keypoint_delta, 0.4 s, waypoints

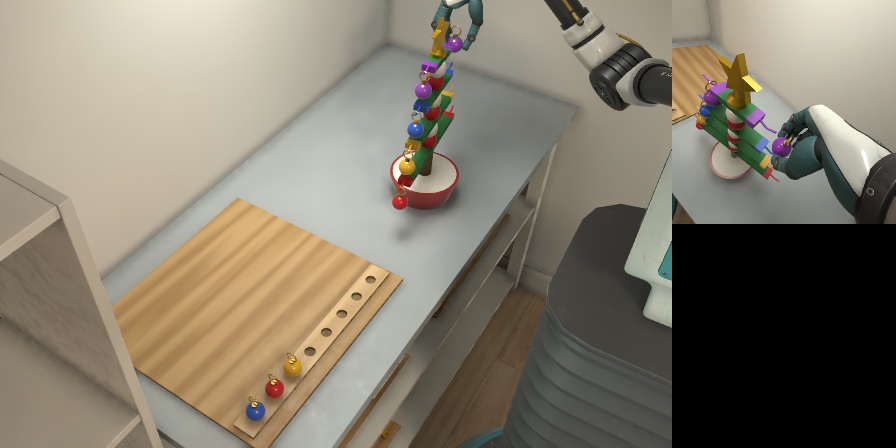R 245 736 1282, -7 97 -25, -97 -1 24, 28, tips 16 26 124, 21 69 125, 4 69 125, -12 64 122, -28 66 110. Base. Camera 1074, 0 70 71, 100 0 0

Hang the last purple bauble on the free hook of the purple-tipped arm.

R497503497486500501514500494t501510498i500494499m499496499l500500500 B500500500
